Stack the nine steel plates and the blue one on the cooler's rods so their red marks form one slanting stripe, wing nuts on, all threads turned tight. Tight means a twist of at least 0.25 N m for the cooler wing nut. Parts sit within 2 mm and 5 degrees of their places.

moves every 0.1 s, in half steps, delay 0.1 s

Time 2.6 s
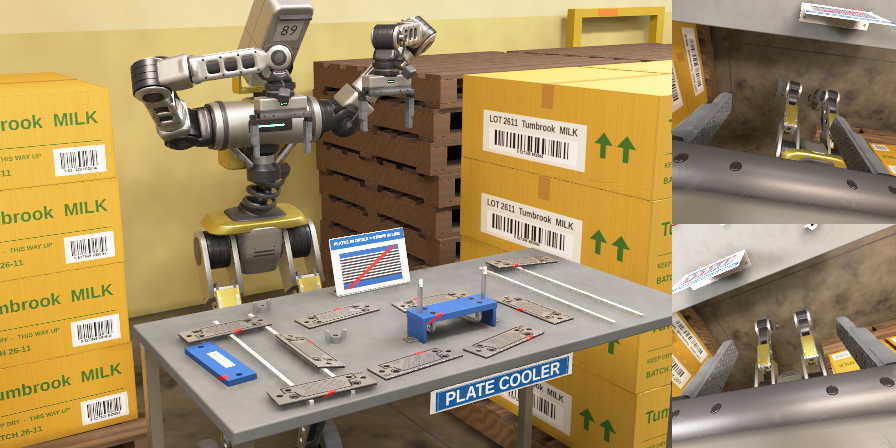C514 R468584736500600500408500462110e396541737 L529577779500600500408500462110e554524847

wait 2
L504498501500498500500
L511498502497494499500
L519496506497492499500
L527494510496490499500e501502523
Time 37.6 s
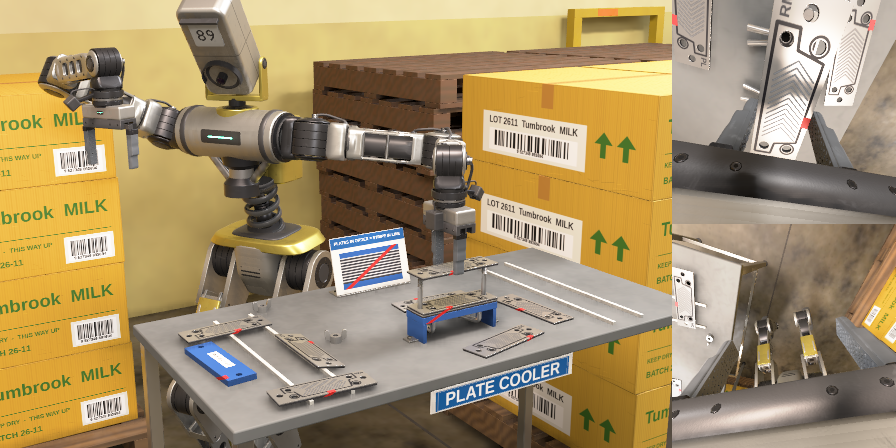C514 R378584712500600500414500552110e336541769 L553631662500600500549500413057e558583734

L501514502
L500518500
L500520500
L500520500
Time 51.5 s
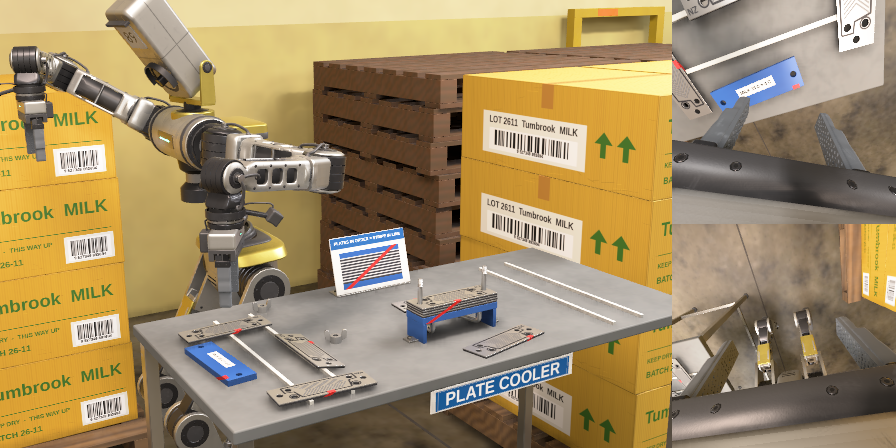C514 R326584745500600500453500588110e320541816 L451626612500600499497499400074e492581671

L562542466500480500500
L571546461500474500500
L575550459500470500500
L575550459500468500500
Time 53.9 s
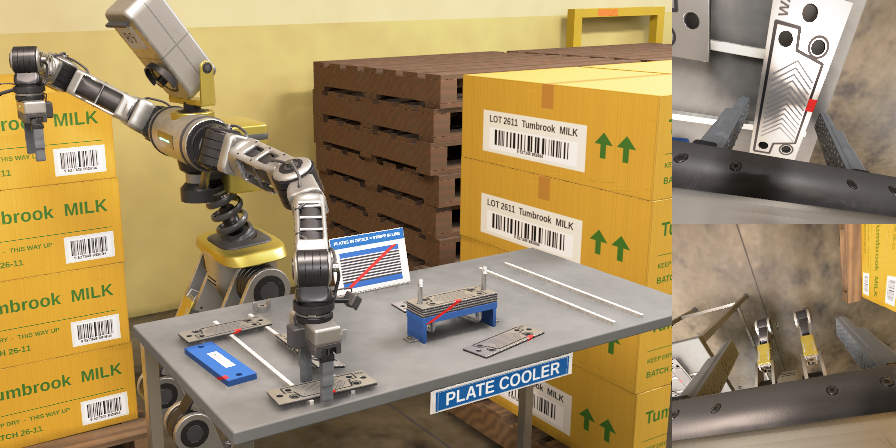C514 R326584745500600500453500588110e320541816 L488661592500600500543500410074e480585661

hold
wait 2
L500498500
L500494500
L500486500
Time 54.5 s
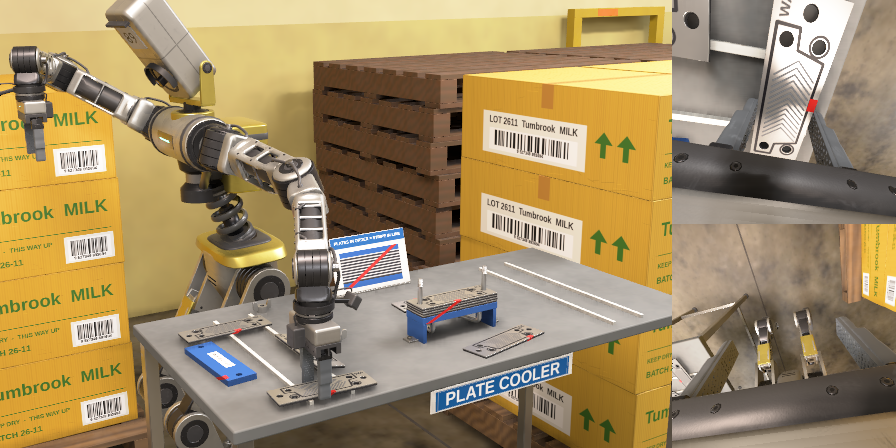C514 R326584745500600500453500588110e320541816 L488661592500600500543500410057e480585661

L500470500
L500458500
L500454500
L500458500
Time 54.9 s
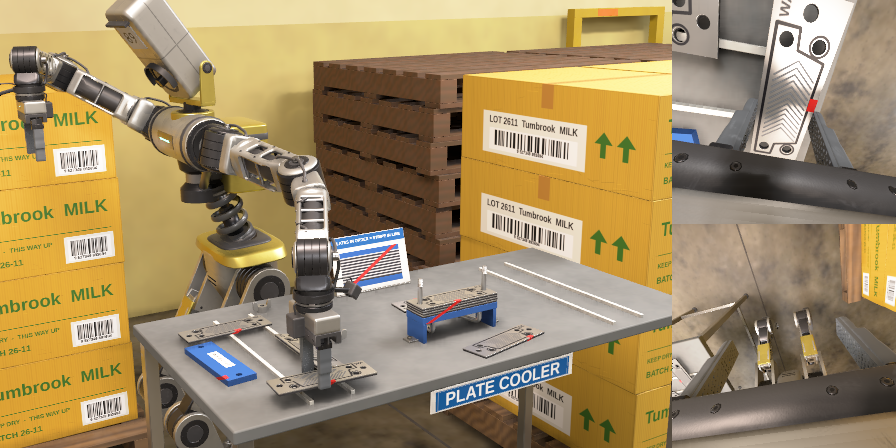C514 R326584745500600500453500588110e320541816 L488654592500600500543500410057e483583663

L500474500
hold
hold
hold
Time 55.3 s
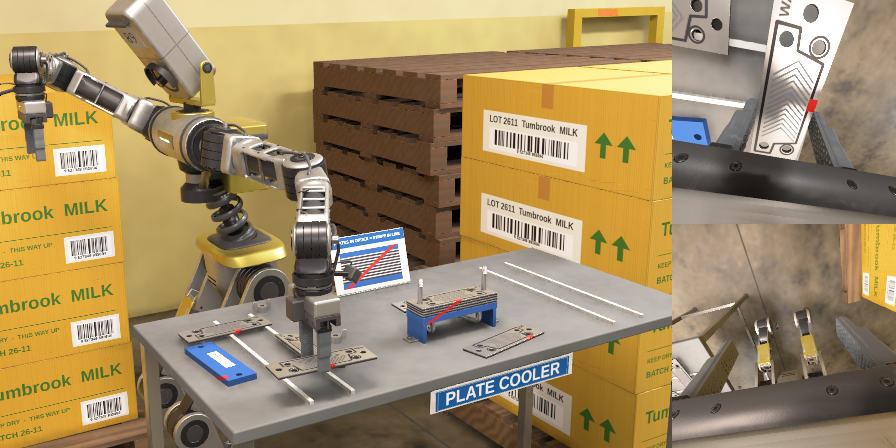C514 R326584745500600500453500588110e320541816 L488649592500600500543500410057e483583663

B499500500
B491500501
B477500503
B462500505
B451500506
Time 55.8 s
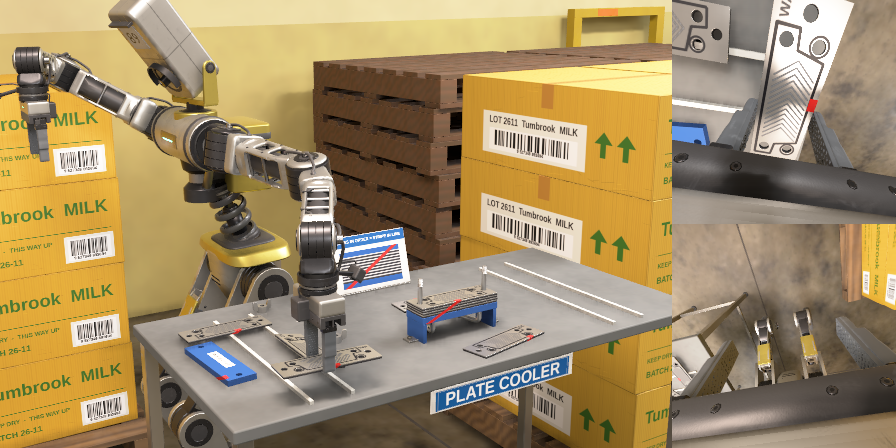C514 R331585747500600500453500588110e327542819 L494649595501600500544500410057e492583668

B446500507
B447499507
B454499506
B465500504
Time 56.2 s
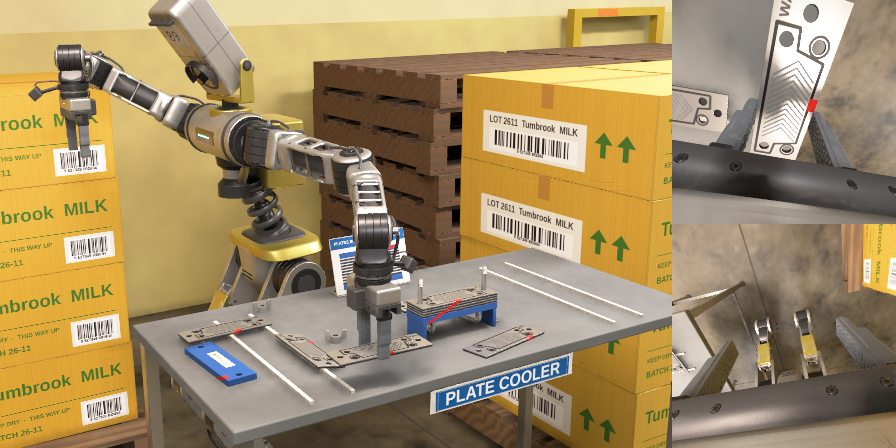C514 R353584756500600500451500587110e346541828 L519649608500600500546500411057e515583681

L497500499500500500500 B479500503
B493500503
B501500511
B503500525
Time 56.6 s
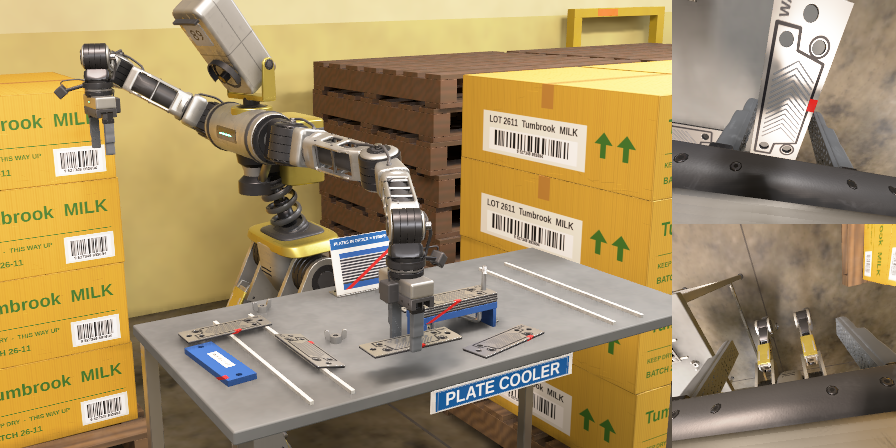C514 R360584759500600500450500586110e351541829 L528649613500600500547500412057e521583684

L504502501 B501500540
R504498499 B500500553
L503500503 B499500562
B499500568
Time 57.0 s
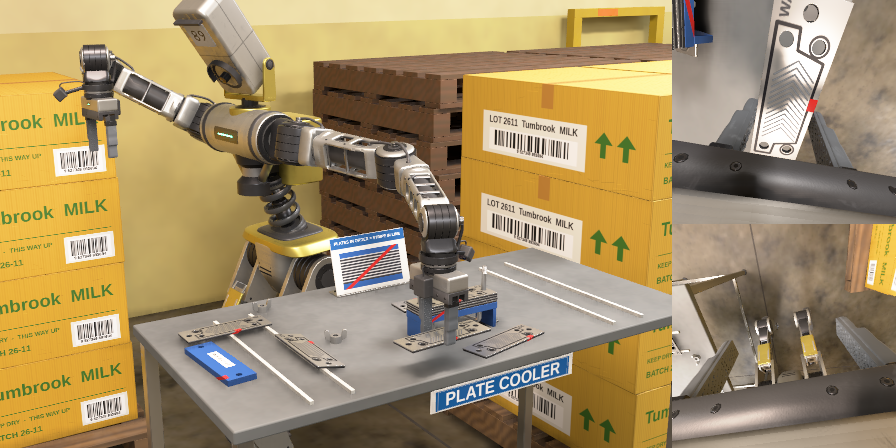C514 R365584746500600500439500579110e346541812 L552650625500600500558500419057e537583696

B499500571
R502500499 B500500570
B500500566
B500500559
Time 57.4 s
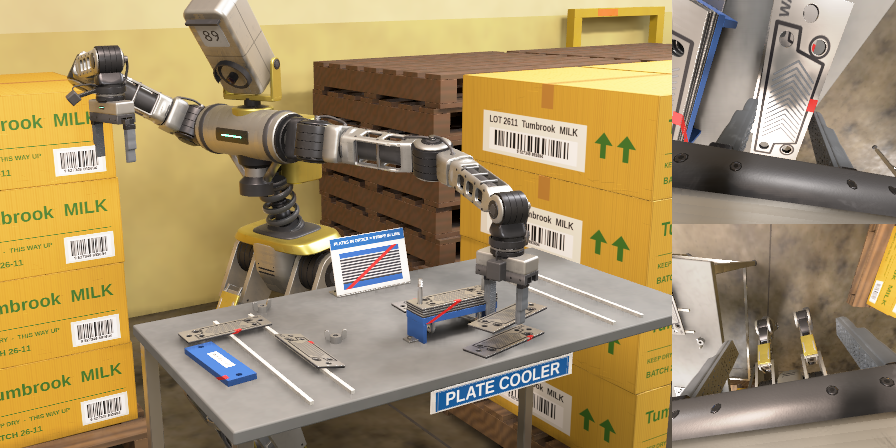C514 R378584728500600500423500564110e345541789 L586650650500600500574500433057e556583716

R498500501 B500500549
B500500537
L499498498 B500500523
L499498496
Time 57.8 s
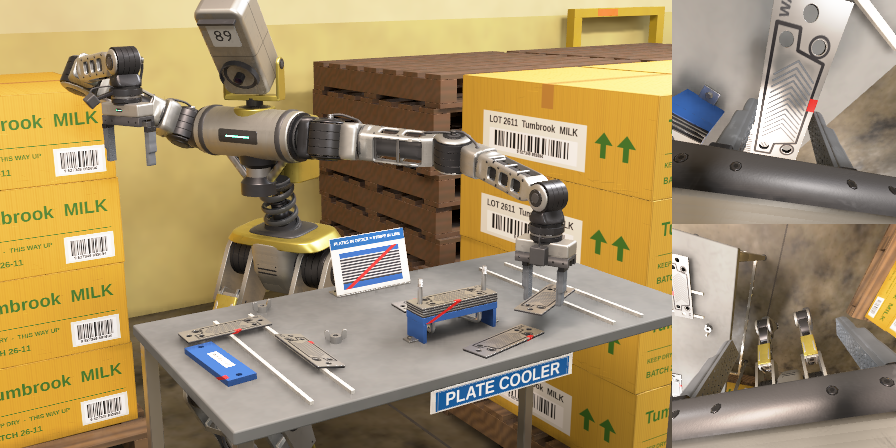C514 R387584718500600500415500553110e346541776 L605650669500600500583500444057e565583729

R497500503 L497498497
hold
R500500500
hold
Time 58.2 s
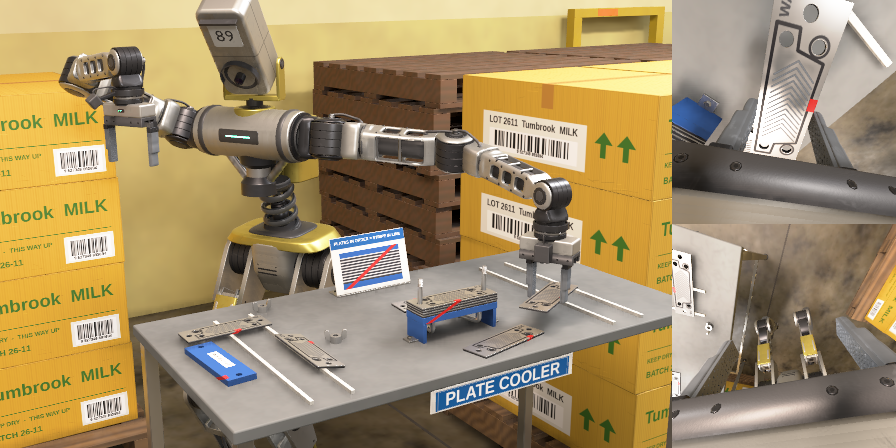C514 R387584718500600500415500552110e346542776 L605649670500600500583500444057e565583729

hold
L500500500
hold
hold
L500472500
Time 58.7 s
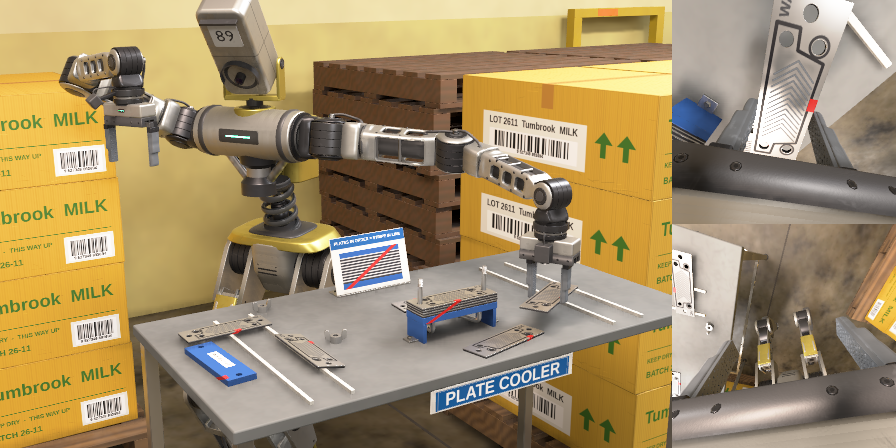C514 R388584718500600500415500552110e346542776 L605649670500600500583500444057e565583729

L498442501
L487422500500504500500
L474416498500512500500
L451426494500520500500
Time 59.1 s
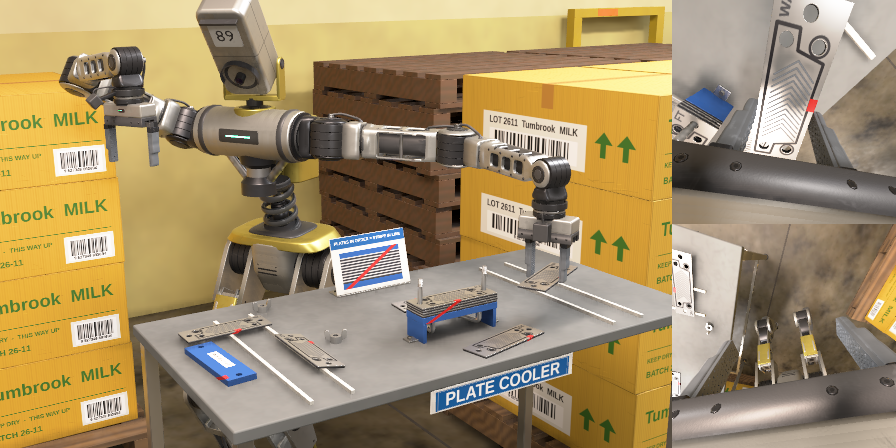C514 R388584718500600500415500552110e346542776 L602634670500600500581500441057e566580732

L431446490500524500500
L413468488502526499500
L407484488503526501500
L405494488501524502500
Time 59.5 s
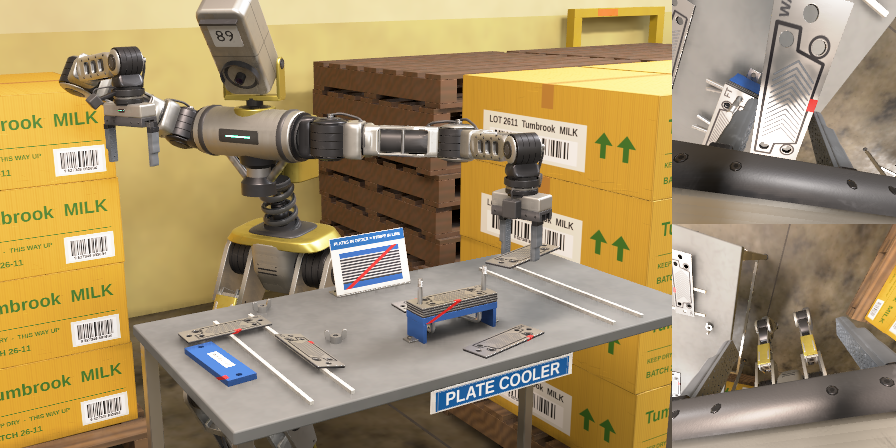C514 R388584718500600500415500552110e346542776 L584625667501600500568499426057e567579737

L402500487501522502500
L402504487501522502500e496508495
L407506488501522502500
L420508488501518502500
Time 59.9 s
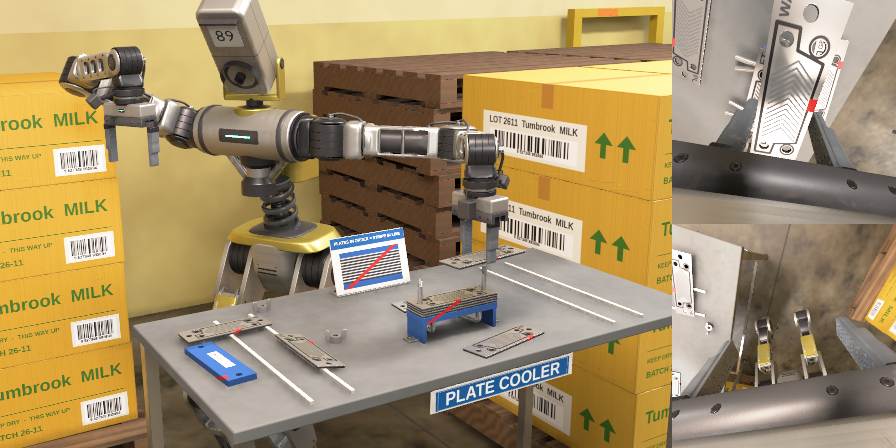C514 R388584718500600500415500552110e346541776 L563626664500600500554500416057e567580736

L434512491500514500500
L456518494
L478522497501502502500
L493514498
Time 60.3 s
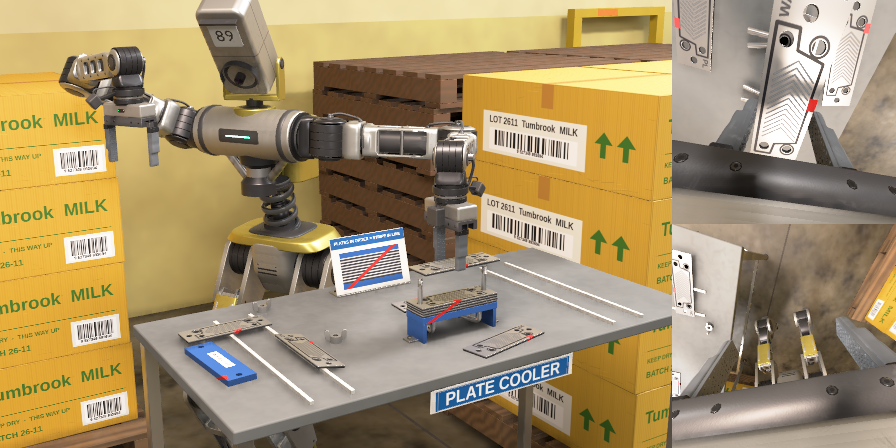C514 R388584718500600500415500552110e346541776 L553630663500600500549500413057e566579733

L500504500
L500500500
hold
L500500500
L500504500
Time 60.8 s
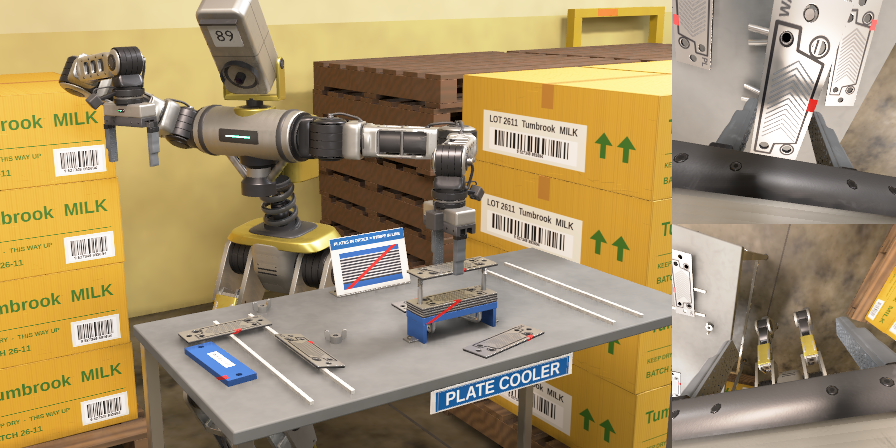C514 R388584718500600500415500552110e346542776 L553630662500600500549501413057e566579733

L501508502
L501510502
L500514500
L500518500
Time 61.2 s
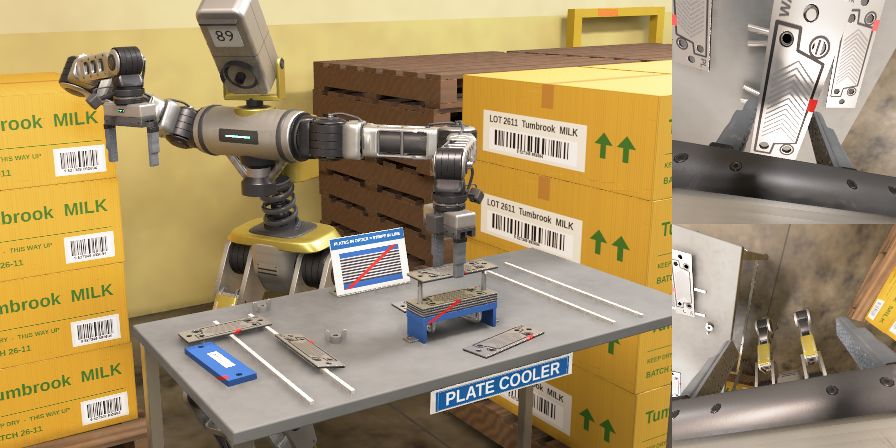C514 R388584718500600500415500552110e346542776 L553633663500600500549501413057e566579733

L500520500
L500520500
L500522500
L500528500
